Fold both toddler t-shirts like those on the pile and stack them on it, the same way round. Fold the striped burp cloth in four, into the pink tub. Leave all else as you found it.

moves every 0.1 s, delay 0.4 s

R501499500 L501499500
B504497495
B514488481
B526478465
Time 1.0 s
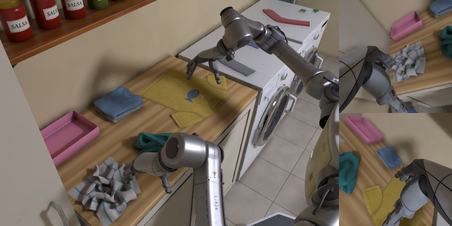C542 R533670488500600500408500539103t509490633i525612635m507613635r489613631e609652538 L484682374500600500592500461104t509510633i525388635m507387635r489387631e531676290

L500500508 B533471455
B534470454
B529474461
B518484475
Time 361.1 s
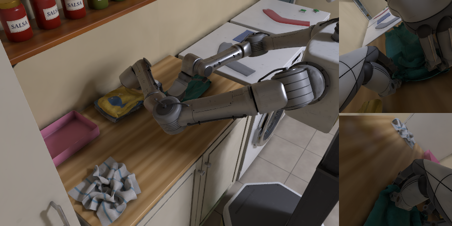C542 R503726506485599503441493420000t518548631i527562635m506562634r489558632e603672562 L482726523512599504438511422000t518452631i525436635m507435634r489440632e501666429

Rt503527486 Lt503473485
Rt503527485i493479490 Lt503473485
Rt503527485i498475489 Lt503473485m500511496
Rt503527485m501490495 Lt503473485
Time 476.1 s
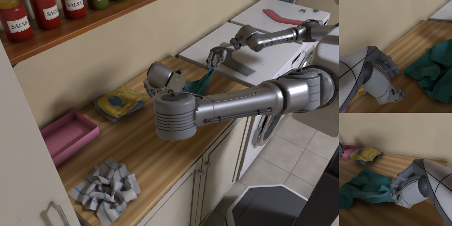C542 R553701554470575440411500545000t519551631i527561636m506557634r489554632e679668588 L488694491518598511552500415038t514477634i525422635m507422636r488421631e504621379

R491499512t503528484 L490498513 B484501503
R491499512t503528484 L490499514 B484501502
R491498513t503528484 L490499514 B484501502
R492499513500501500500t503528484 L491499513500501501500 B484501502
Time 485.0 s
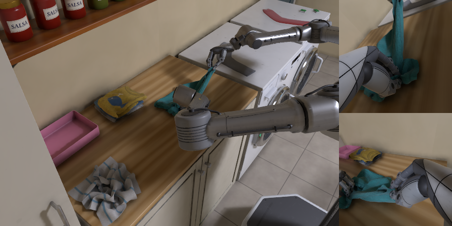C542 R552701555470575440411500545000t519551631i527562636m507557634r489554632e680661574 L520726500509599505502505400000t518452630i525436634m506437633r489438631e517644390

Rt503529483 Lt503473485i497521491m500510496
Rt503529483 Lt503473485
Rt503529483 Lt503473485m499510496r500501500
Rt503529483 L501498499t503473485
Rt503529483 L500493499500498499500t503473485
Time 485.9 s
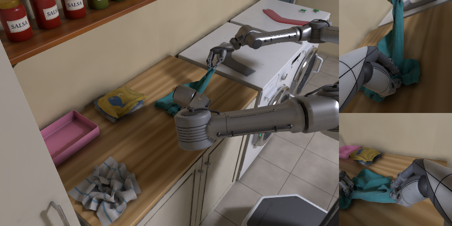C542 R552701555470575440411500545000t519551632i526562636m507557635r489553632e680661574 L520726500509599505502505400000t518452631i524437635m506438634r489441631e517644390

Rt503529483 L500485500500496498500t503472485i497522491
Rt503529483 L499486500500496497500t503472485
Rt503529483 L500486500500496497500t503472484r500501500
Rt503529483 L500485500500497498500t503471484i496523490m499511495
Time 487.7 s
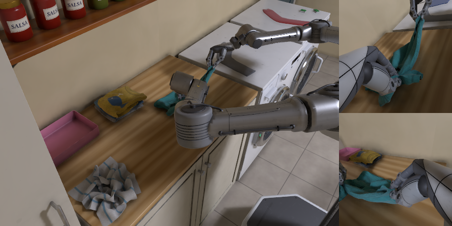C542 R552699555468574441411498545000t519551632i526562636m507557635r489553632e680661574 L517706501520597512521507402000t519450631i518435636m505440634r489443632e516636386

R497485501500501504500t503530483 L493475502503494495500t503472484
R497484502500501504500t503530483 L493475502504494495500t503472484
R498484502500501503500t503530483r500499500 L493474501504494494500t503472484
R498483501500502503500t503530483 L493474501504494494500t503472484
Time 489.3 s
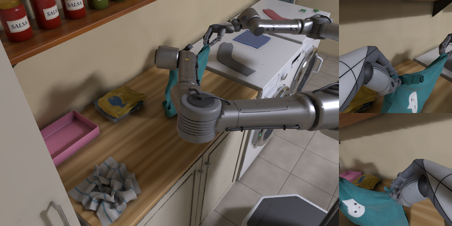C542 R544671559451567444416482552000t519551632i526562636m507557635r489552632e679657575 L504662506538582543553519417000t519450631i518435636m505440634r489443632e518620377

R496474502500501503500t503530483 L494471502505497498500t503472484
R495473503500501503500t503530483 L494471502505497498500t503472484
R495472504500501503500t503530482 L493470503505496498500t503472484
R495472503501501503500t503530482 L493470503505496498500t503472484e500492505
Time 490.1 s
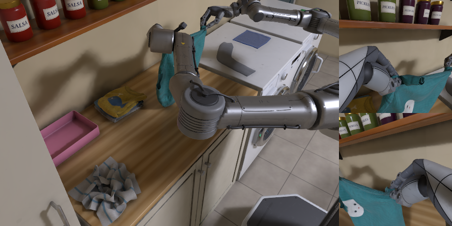C542 R539649562444562445420475554000t519551632i526562636m507557635r489552632e675650576 L497638509538572558563526427000t519450631i518435636m505440634r489443632e518615375

R495470503500501503500t504530482i494474488 L494471502505497499500t503472484
R498481502500501502500t504530482e493488501 L497481502t503472484
R500493500t503530483e497494500 L500493500501499500500t503472484e500497505
Rt504530483e497501499 Lt503472484
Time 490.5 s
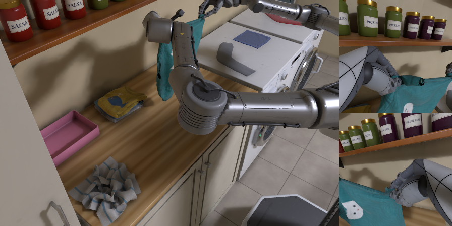C542 R536636564440560446422471555000t519551632i526562636m507557635r489552632e671645577 L493625511537566565567529432000t519450631i518435636m505440634r489443632e519611376

Rt504530483 Lt503472484
Rt504530482 Lt503472484
Rt504530482 Lt503472484
Rt504530482 Lt503472484
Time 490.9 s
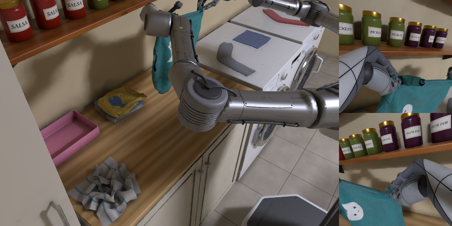C542 R535630565439558447423469556000t519551632i526562636m507557635r489552632e669641577 L492619512536564568569531435000t519450631i518435636m505440634r489443632e519609377

Rt504530483 Lt503472484
Rt504530483 Lt503472484
Rt504530483 Lt503472484
Rt504530482 Lt503472484
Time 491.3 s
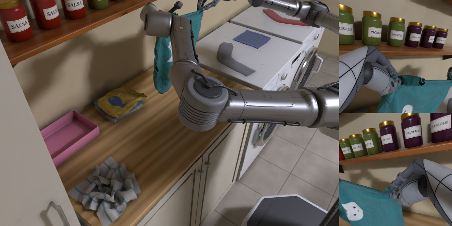C542 R535630565438558447423469556000t519551632i526562636m507557635r489552632e669641577 L492619511536564568569531435000t519450631i518435636m505440634r489443632e519609376

Rt504530482 Lt503472484
Rt504530482 Lt503472484
Rt504530483 Lt503472484
Rt504530483 Lt503472484
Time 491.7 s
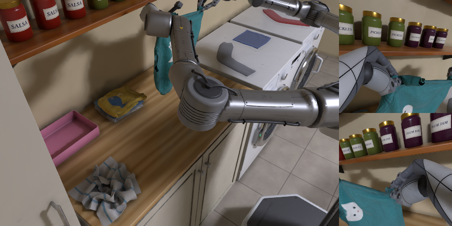C542 R535630565438558447423469556000t519551632i526562636m507557635r489552632e669641577 L492619511536564568569531435000t519450631i518435636m505440634r489443632e519609376

Rt504530483 Lt503472484
Rt504530482 Lt503472484
Rt504530482 Lt503472484
Rt504530482 Lt503472484
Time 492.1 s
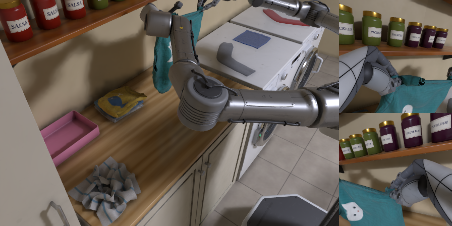C542 R535630565438558447423469556000t519551632i526562636m507557635r489552632e669641577 L492619511536564568569531435000t519450631i518435636m505440634r489443632e519609376

Rt504530483 Lt503472484
Rt504530483 Lt503472484
Rt504530483 Lt503472484
Rt504530482 Lt503472484
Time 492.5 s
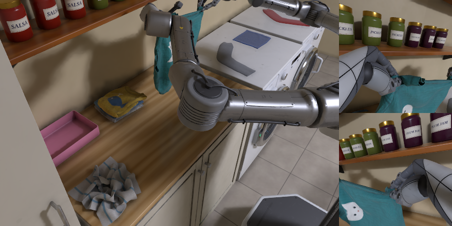C542 R535630565438558447423469556000t519551632i526562636m507557635r489552632e669641577 L492619511536564568569531435000t519450631i518435636m505440634r489443632e519609376

Rt504530482 Lt503472484
Rt504530482 Lt503472484
Rt504530483 Lt503472484
Rt504530483 Lt503472484
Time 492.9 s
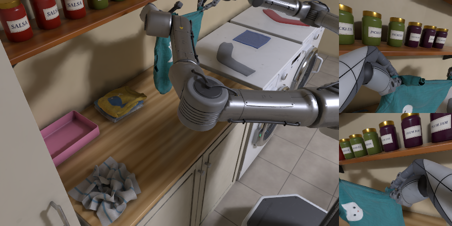C542 R535630565438558447423469556000t519551632i526562636m507557635r489552632e669641577 L492619511536564568569531435000t519450631i518435636m505440634r489443632e519609376

Rt504530483 Lt503472484
Rt504530482 Lt503472484
Rt504530482 Lt503472484
Rt504530482 Lt503472484
Rt504530483 Lt503472484
R501499500t504530483 L501500501t503472484
R497503505501500501500t504530483 L498506506501500501500t503472484
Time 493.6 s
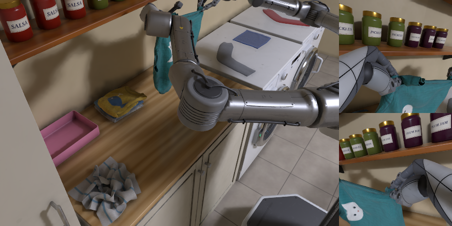C542 R535630565438558447423469556000t519551632i526562636m507557635r489552632e669641577 L492619511536564568569531435000t519450631i518435636m505440634r489443632e519609376

R494507511502500503500t504530482 L495512512502500502500t503472484
R493509514503500503500t504530482 L494515514503500503500t503472484
R493509513503500503500t504530482 L494515514503500503500t503472484
R495508511502500504500t504530482 L495513511503499503500t503472484
R496508510502501504500t504530482 L496512510503499503500t503472484
R497508509503501503500t504530482 L497512509503499503500t503472484
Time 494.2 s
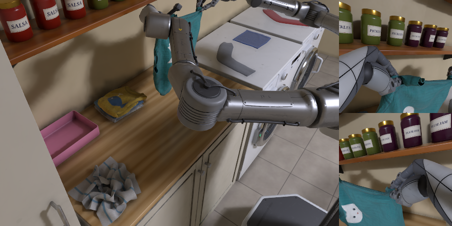C542 R533631567437558448423467555000t519551632i526562636m507557635r489552632e668642577 L490621514535563569568533435000t519450631i518435636m505440634r489443632e518611379

R497508508503500503500t504530482 L497511509503499503500t503472484
R497507507502500504500t504530482 L497511507503500503500t503473484
R497507506502501504500t504530482 L499510506503500503500t503473484
R498506504502500503500t504530482 L499509504503499503500t503473484
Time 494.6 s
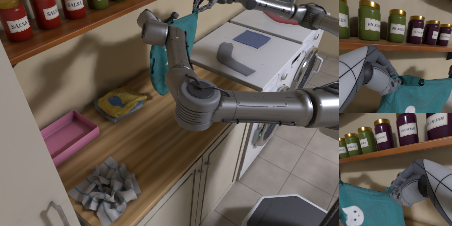C542 R530635573435557450425461554000t519551632i526561636m507557635r489552632e666645576 L487628520532562572567539437000t519450631i518435636m505440634r489443632e517616383

R499506502502500503500t504530482 L500509503504499503500t503473484
R501506502503500504500t504530482 L501508502504500503500t503473485
R501506501t504530482 L502508501503500502500t503473485
R501505499501500502500t504530482 L502506500t503473485
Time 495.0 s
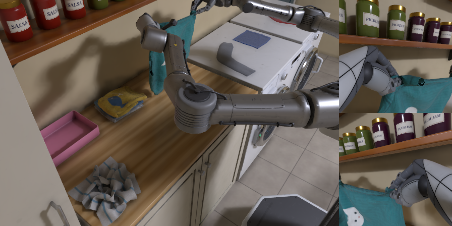C542 R528639577432555452427456553000t519551632i526561636m507557635r489552632e666647575 L485633523529560574565544438000t519450631i518435636m505440634r489443632e516622386

R502505498t504530482 L502505499t503473484
R502504498t504530482 L503504499t503473484
R503505497t504530482 L504505498t503473484
R504508496t504530482 L505507497t503473485
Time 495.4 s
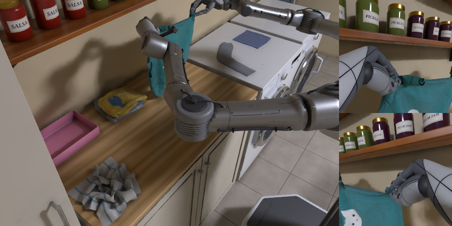C542 R527642578430554454429451551000t519550632i526561636m507557635r489552632e666650574 L484636525526558577564550441000t519450631i518435636m505440634r489443632e516631387

R505510495t504530482 L506510496t503473485
R507511494500500499500t504530482 L508512495t503473485
R509514492t504530482 L509514493t503473484
R510514491t504530482 L511515492499500499500t503473484
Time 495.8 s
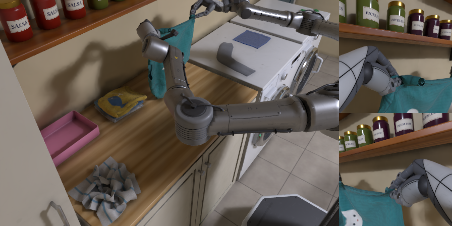C542 R527645578429553454430450551000t519550632i526561636m507557635r489552632e666652574 L485639525526558577564550441000t519450631i518435636m505440634r489443632e516634387

R511515491499500500500t504530482 L512515492t503473484
R511514491t504530482 L511514492t503473485
R511515491499500499500t504530482 L511515491t503473485
R511514490t504530482 L512515491500500499500t503473485
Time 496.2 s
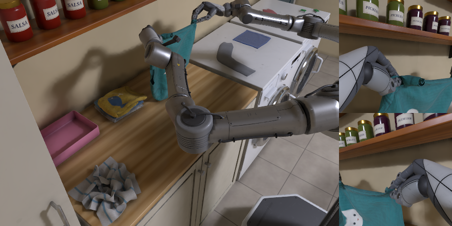C542 R530650576430554454429451551000t519550632i526561636m507557635r489552632e669657573 L487644523526558577564550441000t519450631i518435636m505440634r489443632e517641385

R512515489t504530482 L513514490499500499500t503473484
R513515489t504530482 L514514490t503473484
R513514490499499500500t504530482 L513514490t503473484
R509508493t504530482 L509509494t503473485
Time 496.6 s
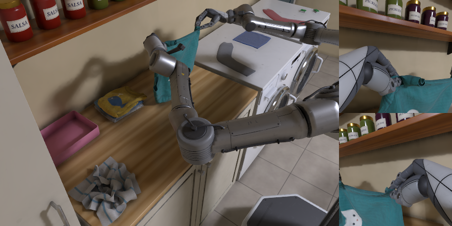C542 R534657572430554454429452551000t519550632i526561636m507557635r489552632e673664572 L491651519526559577564549441000t519450631i518435636m505440634r489443632e519648381

Rt504530482 Lt503473485
Rt504530482 Lt503473485
Rt504530482 Lt503473484
Rt504530482 Lt503473484
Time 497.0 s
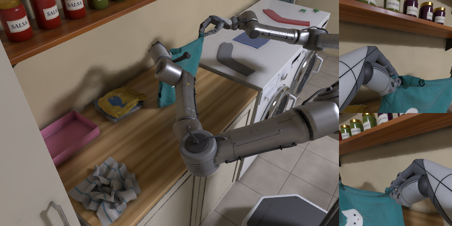C542 R539663568430554453429453552000t519550632i526561636m507557635r489552632e678671569 L496658515527559576565548441000t519450631i518435636m505440634r489443632e521656377

R505503496t504530482 L506503496t503473484
R511510492500500499500t504530482 L511510491500500499500t503473485
R514515489t504530482 L514514489499500499500t503473485
R514515488t504530482 L515515489t503473485
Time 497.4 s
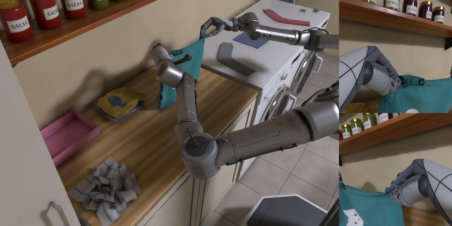C542 R540664567430554452428453552000t519550632i526561636m507557635r489552632e679671569 L497659515527559576565547440000t519450631i518435636m505440634r489443632e522656376

R514516488t504530482 L514516489t503473484
R513516489499500499500t504530482 L513516489500500499500t503473484
R513516488t504530482 L513516489t503473484
R513516488t504530482 L514515489499501499500t503473485
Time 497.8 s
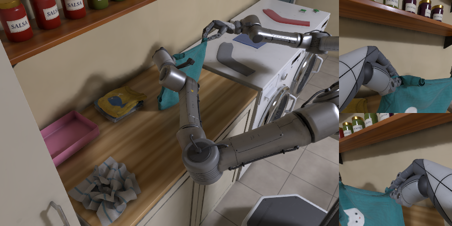C542 R543668565431555453428454552000t519550632i526561636m507557635r489552632e682675568 L500663512527559576565547440000t519450631i518435636m505440634r489443632e523660374

R514515489499500499500t504530482 L514516490t503473485
R514515490t504530482 L514516490499500499500t503473485
R513516489t504530482 L514517489t503473484
R513517489499499499500t504530482 L514516489499500499500t503473484e508510491
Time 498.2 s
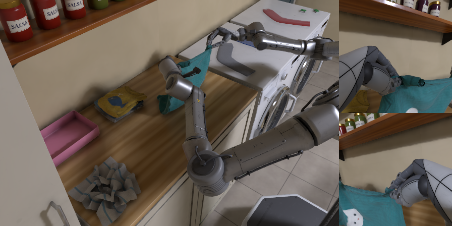C542 R549675560431555452428455552000t519550632i526561636m507557635r489552632e687682564 L506670507528559576566546440000t519450631i518435636m505440634r489443632e528668369

R513516488t504530482 L514517489t503473484e507508491
R514516489499500499500t504530482 L514517489499500499500t503473485e508509491
R514516489499500499500t504530482 L513516489499500498500t503473485e509511492
R513516489499500499500t504530482e511506493 L513515490t503473484
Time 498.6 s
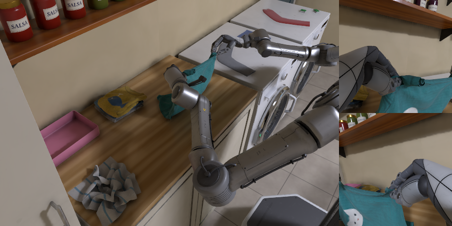C542 R554683556432555452427456553000t519551632i526561636m507557635r489552632e693687560 L512677503529560575566544439000t519450631i518435636m505440634r489443632e532674365

R513516489t504530482 L514516490499501499500t503473484
R513515489499500499500t504530482 L513515490t503473484
R513515489499499498500t504530482 L513515490499500499500t503473485
R512514490t504530483 L513514490499500499500t503473485
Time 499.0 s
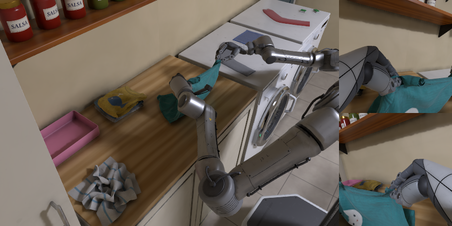C542 R560690551433556451426458553000t519551632i526561636m507557635r489552632e698692556 L517685498530561574567542439000t519450631i518435636m505440634r489443632e536678360

R512514491499500498500t504530483 L513513490498500498500t503473484
R512513491498500498500t504530483 L512512490498500498500t503473484
R512513491498500497500t504530483 L511512490498500498500t503473484
R512512491498500497500t504530483 L512511491497500497500t503473485
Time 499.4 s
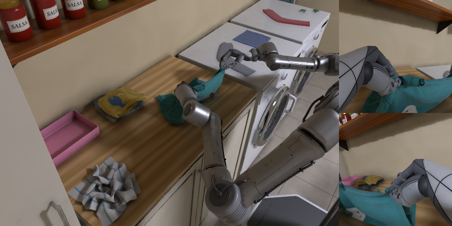C542 R565697547434556450425460554000t519551632i526561636m507557635r489552632e704695552 L523692494531561573567540438000t519450631i518435636m505440634r489443632e541683356

R511512490498500497500t504530483 L512511491497500497500t503473485
R511512490498500497500t504530483 L511510491497501497500t503473484
R511512491498500497500t504530483 L511510491498501497500t503473484
R511511492498500497500t504530483 L511509491498500498500t503473484
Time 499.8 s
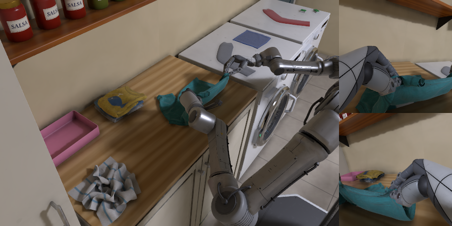C542 R570703543436557449424464554000t519551632i526562637m507557635r489552632e709698549 L528698490532562571569537437000t519450631i518435636m505440634r489443632e545685352

R511511492498500497500t504530483 L511509492497500498500t503473485
R511510491498500497500t504530483 L511508492497500497500t503473485
R508507494498499498500t504530483 L507506494t503473484
Rt504530483 Lt503473484
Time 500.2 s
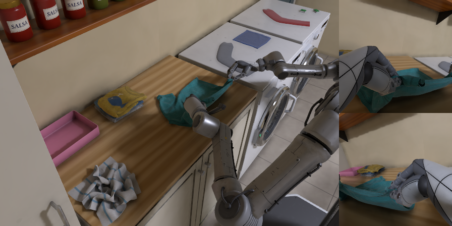C542 R575709539438559447423469556000t519551632i526562637m507557635r489552632e713699546 L532702486536563569570531435000t519450631i518435636m505440634r489443632e547685349

R501500499t504530483 L501500500t503473484
Rt504530483 L501499500t503473485
Rt504530483 Lt503473485
Rt504530483 Lt503473484
